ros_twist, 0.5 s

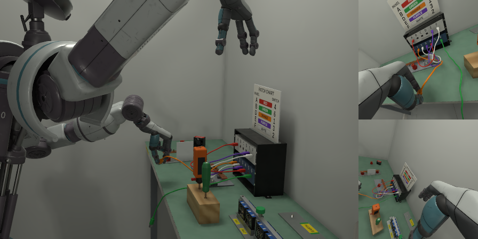R 500 -334 1457, 0 0 -100, 100 0 0, 119, tips 21 -14 152, 30 130 154, 6 130 155. L 628 108 996, -2 -1 -100, -97 23 1, 0, tips 21 -45 153, 24 -73 155, 9 -56 78. Base. Camera -442 -1000 1470, 72 67 -19, 69 -73 2

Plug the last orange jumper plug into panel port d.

right_twist: {linear: {x: 0.000, y: 0.000, z: 0.000}, angular: {x: 0.00, y: 0.00, z: 0.00}}
right_gripper: {position: 0.119}
right_thumb: {thumb_x: 0.000, thumb_y: 0.000, thumb_z: 0.000}
right_index: {index_x: 0.000, index_y: 0.000, index_z: 0.000}
right_middle: {middle_x: 0.000, middle_y: 0.000, middle_z: 0.000}
left_twist: {linear: {x: 0.042, y: -0.048, z: 0.073}, angular: {x: 0.21, y: -0.16, z: -0.64}}
left_gripper: {position: 0.000}
left_thumb: {thumb_x: 0.000, thumb_y: 0.000, thumb_z: 0.000}
left_index: {index_x: 0.000, index_y: 0.000, index_z: 0.000}
left_middle: {middle_x: 0.000, middle_y: 0.000, middle_z: 0.000}
cmd_vel: {linear: {x: 0.000, y: 0.000}, angular: {z: 0.000}}
